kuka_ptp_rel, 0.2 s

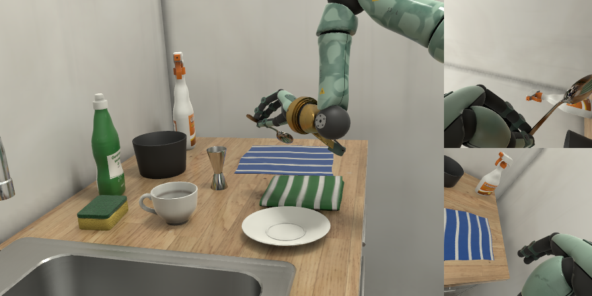R joints 152 3 77 89 115 80 -100, 347 42 1243, 0 0 -100, 100 0 0, 81, tips 13 -10 103, 18 89 104, 3 90 105. L joints 120 15 -32 127 -25 105 -15, 438 334 1070, 79 34 -51, -61 38 -69, 0, tips 13 -34 105, 17 -45 105, 3 -44 106. Torso joints 771. Camera -356 827 1297, 86 -43 -29, -47 -88 -7

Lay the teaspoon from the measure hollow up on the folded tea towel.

R: PTP_REL {A1 -0.02, A2 0.03, A3 -0.04, A4 0.24, A5 -0.06, A6 -0.13, A7 0.18}
L: PTP_REL {A1 -4.72, A2 6.85, A3 4.68, A4 -0.57, A5 -3.67, A6 4.05, A7 -0.05}
SET_torso({t1 0.9})
